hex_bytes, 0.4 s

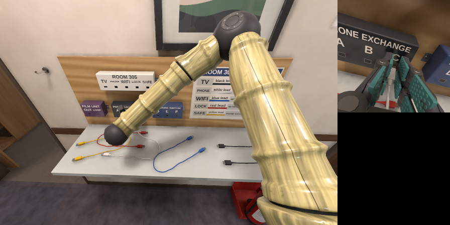R -180 429 565, 5 34 94, 100 0 -5, 14. Head -7 36. Camera 573, 0 59 81, 100 0 0

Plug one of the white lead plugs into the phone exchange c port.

8377F388B7FA8A280BFFF800800
